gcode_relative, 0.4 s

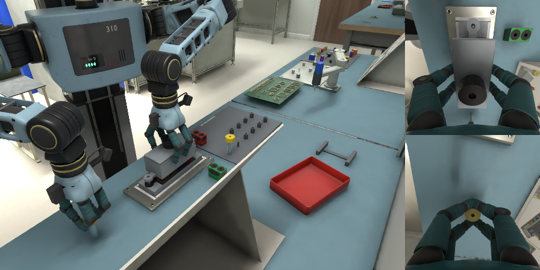R 533 -228 59, 0 0 -100, 90 43 0, 0, tips 19 -3 130, 19 4 130, -19 4 130, -19 -2 129. L 469 9 90, 0 0 -100, 96 27 0, 52, tips 18 34 130, 19 -34 131, -19 -34 131, -19 34 131. Base. Camera 997 -270 508, -68 50 -53, 60 80 -2

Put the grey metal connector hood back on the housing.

T2 G91 G1 X0.2 Y-0.3 Z-9.2 A0.0 B0.0 C0.0 S36.7
